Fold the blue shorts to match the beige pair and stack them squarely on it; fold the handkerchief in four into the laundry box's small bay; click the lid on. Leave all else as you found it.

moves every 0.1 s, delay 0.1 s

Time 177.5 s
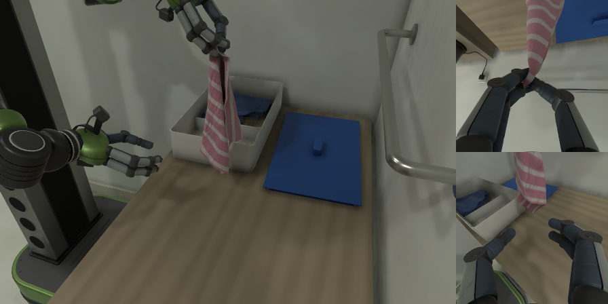C535 R463603392584542535539500408053t500464646i512534647m488535646e366540408 L500550404553574459560500580000t500498643i512495647m488502644e420537484

L500499501
hold
hold
hold
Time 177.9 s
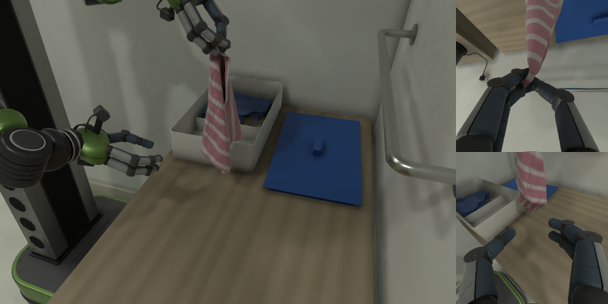C535 R463603392584542535539500408053t500464646i512534647m488535646e366540408 L501550404553574460561500580000t500498643i512495647m488502644e420537484

hold
hold
hold
hold
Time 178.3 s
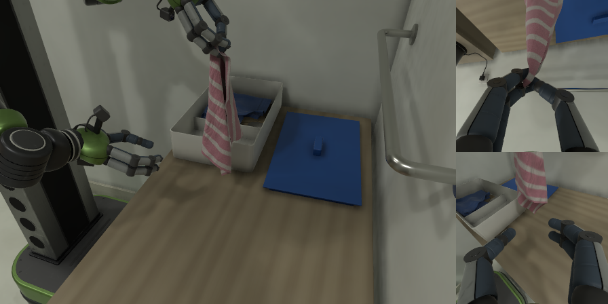C535 R463603392584542535539500408053t500464646i512534647m488535646e366540408 L501550404553574460560500580000t500498643i512495647m488502644e420537484

L499499502
hold
hold
hold
hold
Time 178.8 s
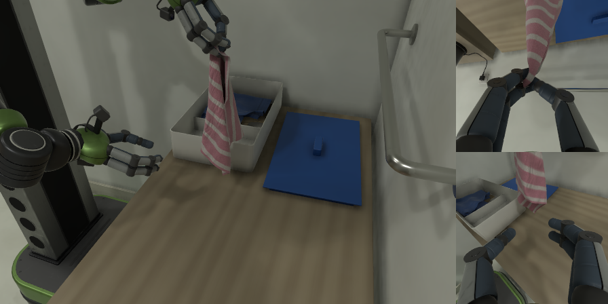C535 R463603392584542535539500408053t500464646i512534647m488535646e366540408 L500550404553574460560500580000t500498643i512495647m488502644e420537484

hold
hold
hold
R499500501 L499500501497497501500
R499500501500501500500 L498501501494493503500
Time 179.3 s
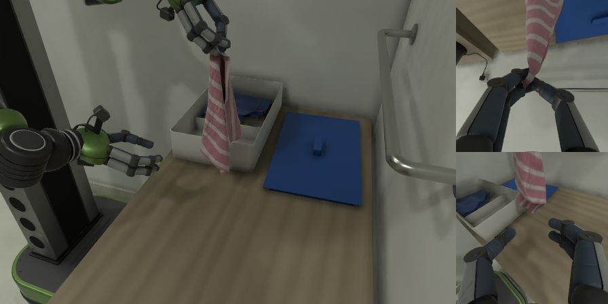C535 R463603392584542535539500408053t500464646i512534647m488535646e366540408 L500550404554574459560501580000t500498643i512495647m488502644e420537484

R499500501500502500500 L498501501491490504500
R499499501500503500500 L498501501490488504500
R499499501500503500500 L498501501490487504500
R499499501500503500500 L498501501490487505500
